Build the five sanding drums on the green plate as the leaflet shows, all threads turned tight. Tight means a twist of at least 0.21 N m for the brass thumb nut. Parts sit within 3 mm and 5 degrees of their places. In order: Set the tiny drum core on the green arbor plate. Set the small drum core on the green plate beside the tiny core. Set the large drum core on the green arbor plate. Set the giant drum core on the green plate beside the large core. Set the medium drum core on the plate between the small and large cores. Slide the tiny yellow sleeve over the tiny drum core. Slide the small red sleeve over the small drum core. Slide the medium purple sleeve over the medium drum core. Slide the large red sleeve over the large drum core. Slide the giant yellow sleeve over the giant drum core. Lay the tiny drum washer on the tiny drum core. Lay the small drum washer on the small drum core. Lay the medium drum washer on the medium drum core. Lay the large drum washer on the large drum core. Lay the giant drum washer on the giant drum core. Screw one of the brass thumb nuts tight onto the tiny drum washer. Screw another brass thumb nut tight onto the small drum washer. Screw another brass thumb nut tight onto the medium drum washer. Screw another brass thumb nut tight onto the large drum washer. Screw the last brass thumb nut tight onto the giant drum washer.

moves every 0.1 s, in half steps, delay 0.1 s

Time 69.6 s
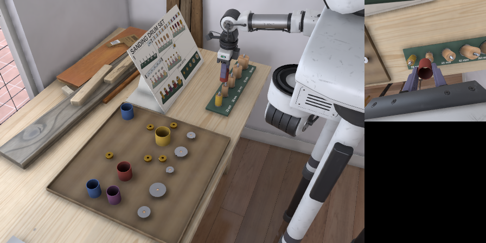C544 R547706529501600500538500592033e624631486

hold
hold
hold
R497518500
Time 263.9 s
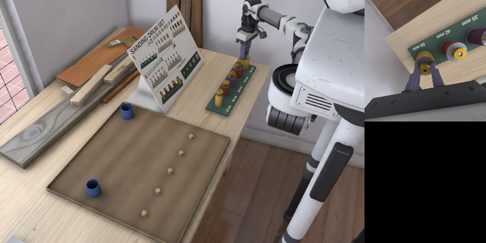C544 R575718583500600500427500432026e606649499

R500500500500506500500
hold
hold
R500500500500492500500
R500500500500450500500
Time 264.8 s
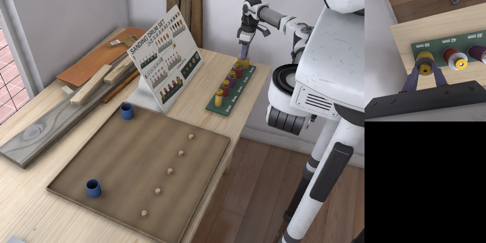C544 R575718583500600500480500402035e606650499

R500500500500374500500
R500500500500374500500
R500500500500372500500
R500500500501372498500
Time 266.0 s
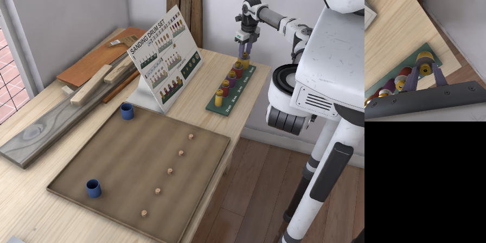C544 R575718583501600500571499570035e606651499

R502500501500374500500
R500500500500374500500
R498500499500374500500
R499500502500374500500
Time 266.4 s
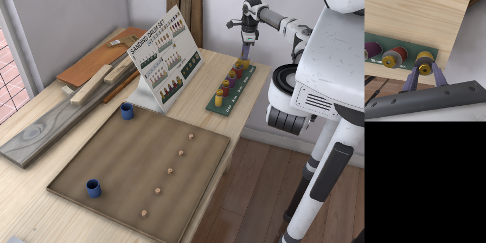C544 R575718583500600500480500598035e607652498

R500500500500372500500
R500500500500372500500
R500500500500374500500
R500500500500374500500
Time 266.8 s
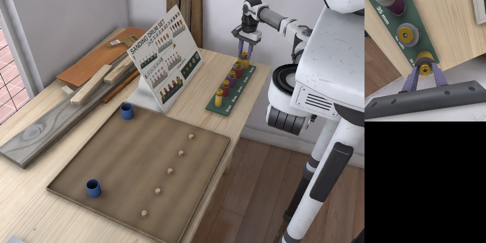C544 R575718583500600500411500546035e607652498

R498502499501382498482
R500502500501422498500
R500500500500468500500
hold
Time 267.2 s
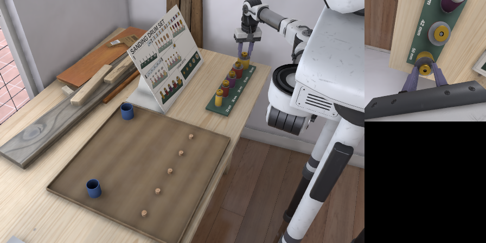C544 R575718583500600501402500481035e607652498

hold
hold
hold
hold
R500500500500548500500
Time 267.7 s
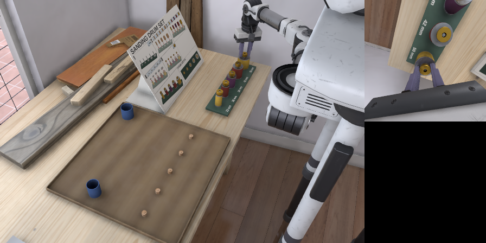C544 R575718583500600500402500481026e607652498

R500500500500598500500
R500500500500624500500
R500500500500626500500
R500500500500628500500
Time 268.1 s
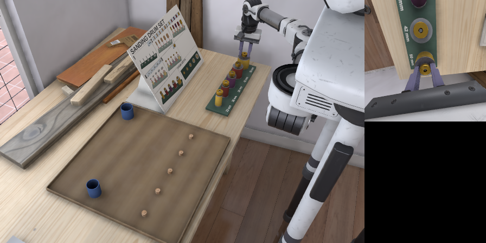C544 R575718583501600501415500553026e607652498

R500500500500628500500
R500500500500626500500
R500500500500626500500
R500500500500626500500
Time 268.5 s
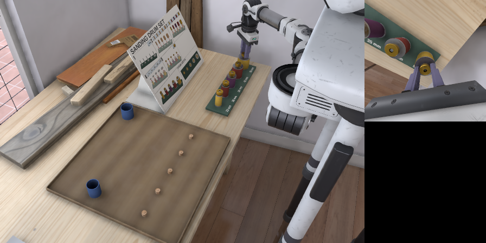C544 R575718583501600500488500599026e606651499

R499500502500628500500
R499500502500628500500
R499500502502626501500
R499500502502626501500
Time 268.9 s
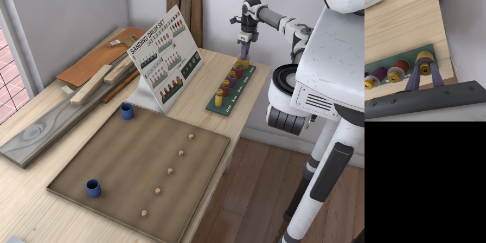C544 R575718583501600500569499572026e606651499

R499500502502626501500
R499500502500628500500
R499500502500628500500
R499500502500626500500
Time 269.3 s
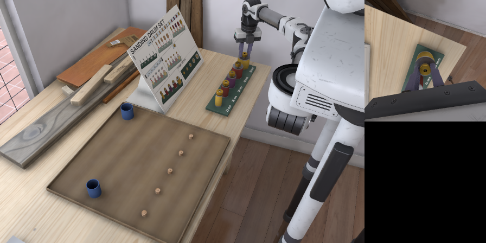C544 R575718583501600499600499503026e606650499

R499500502500626500500
R500500500500626500500
R500500500500628500500e504512501
R500500500500628500500
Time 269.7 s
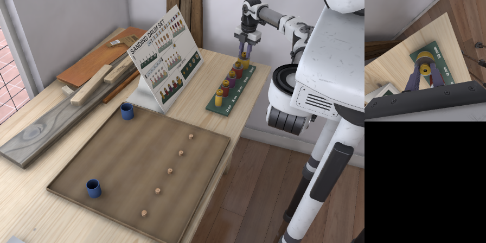C544 R575718583500600499557499418026e606650499

R500500500500626500500
R500500500500626500500
R500500500500626500500
R500500500500628500500
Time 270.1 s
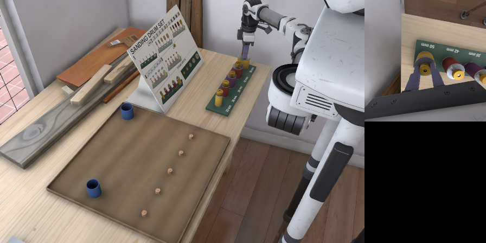C544 R575718583500600500483500401026e606650499

R500500500500620500510
R500500500500578500509
R500500500500532500500
hold
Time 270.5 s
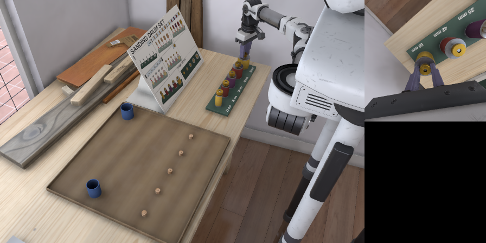C544 R575718583500600500425500434032e606650499

R500500500500492500500
R500500500500450500500
R500500500500404500500
R500500500500378500500
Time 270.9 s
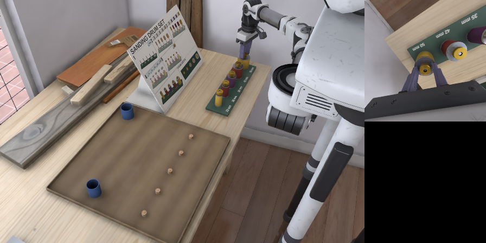C544 R575718583500600500441500420035e606650499

R500500500500374500500
R500500500500374500500
R500500500501374498500
R500500500501374498500
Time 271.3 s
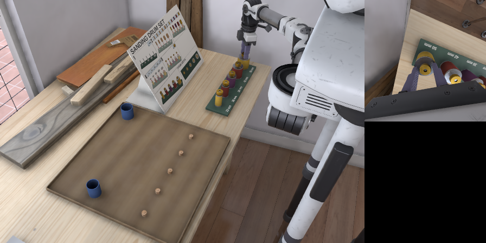C544 R575718583500600500535499406035e606650499

R500500500500374500500
R500500500500374500500
R500500500500372500500
R502500501500372500500
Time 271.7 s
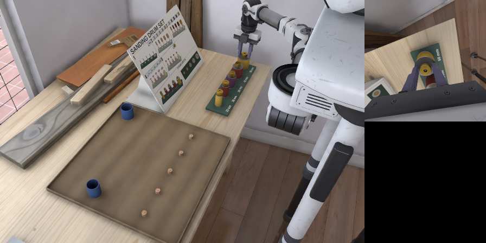C544 R575718583501600500595499468035e606651499

R500500500500374500500
R500500500500374500500
R500500500500374500500
R500500500500374500500
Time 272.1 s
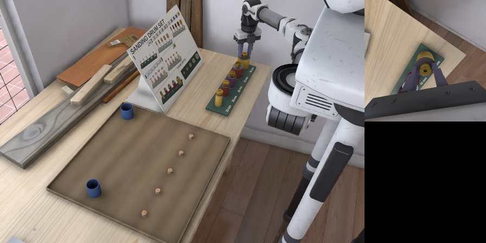C544 R575718583501600500585499553035e606651499

R500500500500374500500
R500500500500372500500
R500500500500372500500
R500500500500374500500
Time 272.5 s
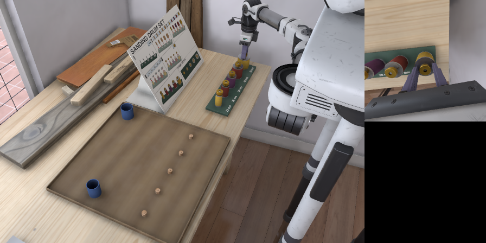C544 R575718583501600500523500597035e606652499

R500500500500374500500
R500500500500374500500
R500500500500374500500
R500500500500374500500
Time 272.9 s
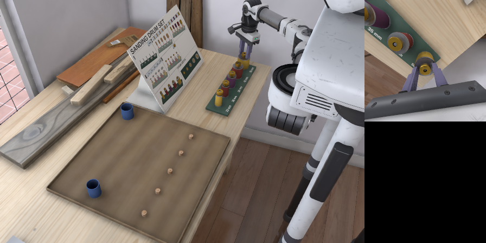C544 R575718583500600500440500580035e606652499

R500500500500372500500
R500500500500372500500
R500500500500382500482
R500502500500424500500
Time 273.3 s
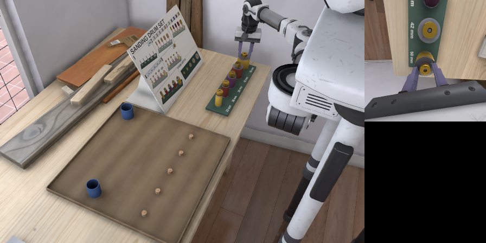C544 R575718583500600500400500504035e607652498

R500502500500468500500
R500500500
hold
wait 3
R500500500500550500500
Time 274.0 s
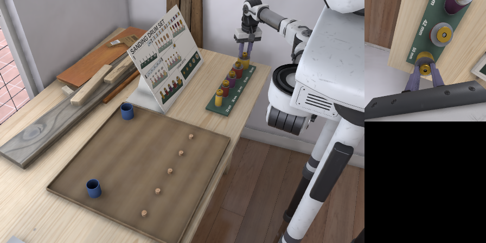C544 R575719583500600500402500480026e607653498

R500500500500598500500
R500500500500624500500
R500500500500626500500
R500500500500626500500
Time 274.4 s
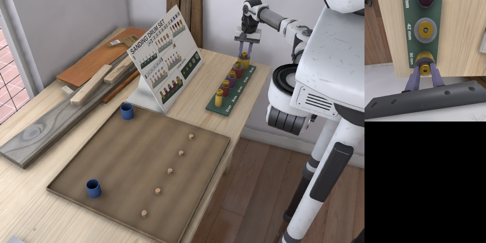C544 R575719583500600501410500544026e607652498

R500500500500626500500
R500500500500626500500
R500500500500628500500
R500500500500628500500
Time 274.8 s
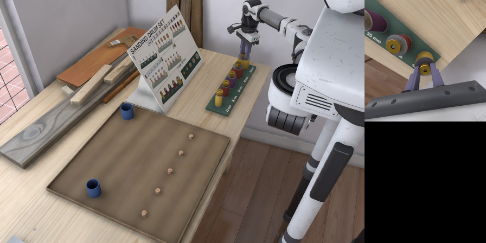C544 R575719583501600501477499597026e607651498

R500500500499628502500
R499500502499626502500
R499500502500626500500
R499500502500626500500
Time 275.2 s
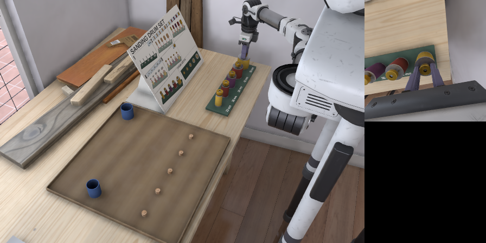C544 R575719583501600500561499579026e606651499

R499500502500628500500
R500500500500628500500
R500500500500626500500
R500500500500626500500
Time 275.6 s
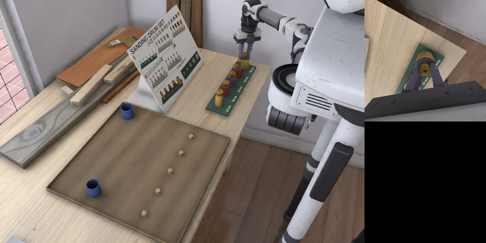C544 R575719583501600500599499514026e606650499

R499500502500626500500
R499500502500628500500
R500500500500628500500
R500500500500626500500
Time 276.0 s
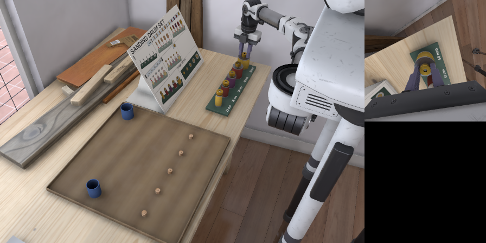C544 R575719583500600499565499424026e605649499

R500500500500626500500e504514501
R500500500500626500500
R500500500500628500500
R500500500500628500500
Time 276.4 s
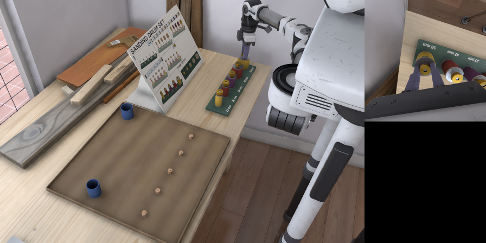C544 R575719583500600500494500400026e606651499

R500500500500618500510
R500500500500576500509
R500500500500532500500
hold
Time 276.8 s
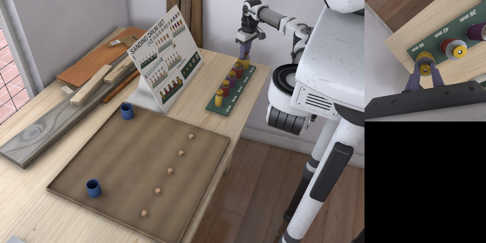C544 R575719583500600500425500433035e606650499

R500500500500492500500
R500500500500450500500
R500500500500404500500
R500500500500378500500
